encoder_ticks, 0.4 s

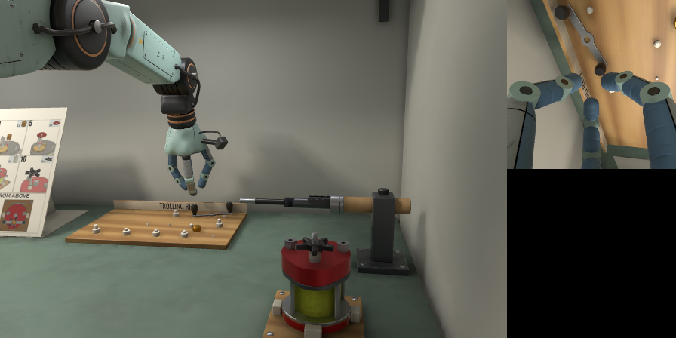R joints -15 64 32 -2 59 -138, 724 195 85, 26 7 -96, -86 47 -20, 24, tips 0 -20 147, 17 10 147, -17 10 147. Torso joints 247. Base. Camera -31 -373 309, 86 47 -20, 47 -88 -3
1882,2782,2412,2022,2720,483,24,0,-20,147,17,10,147,-17,10,147,247,0,0,2048

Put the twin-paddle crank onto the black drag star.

1880,2811,2398,2022,2705,480,24,0,-20,147,17,10,147,-18,10,147,248,0,0,2048
